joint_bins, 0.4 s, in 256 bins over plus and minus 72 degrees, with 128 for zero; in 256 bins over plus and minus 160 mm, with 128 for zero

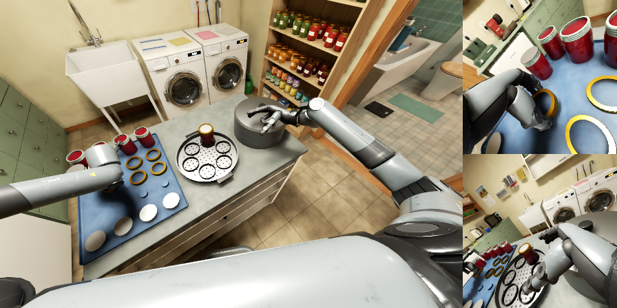R joints 19 59 -19 99 118 -45 13, 586 -185 202, -16 89 -42, 98 18 0, 96, tips 17 -13 122, 29 104 124, 6 107 124, -13 40 67. L joints 50 85 -87 115 46 -81 143, 477 443 58, 1 0 -100, -8 -100 0, 64, tips 16 -6 124, 27 -86 125, 6 -88 125, -13 -40 61. Torso joints 737. Camera 123 -10 643, 58 -9 -81, -15 -99 0

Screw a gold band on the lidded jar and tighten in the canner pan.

128 128 127 128 128 128 128 255 128 128 128 128 128 128 128 128 128 128 128 128 142 128 139 107 163 106 135 131 128 128 127 128 128 128 128 128 128 128 127 126 129
